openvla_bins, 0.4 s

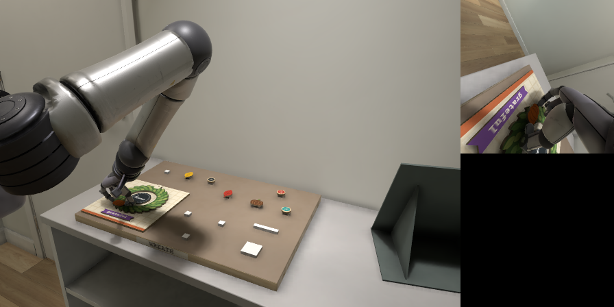R -287 131 896, 11 82 57, -90 -17 41, 25, tips 13 13 91, 14 64 92, 5 38 54, -8 35 49. Base. Camera 495, 0 -92 -38

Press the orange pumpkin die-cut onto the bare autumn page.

144 125 117 119 138 115 75 128 129 128 128 128 128 128 128 132 128 127 132 128 128 128
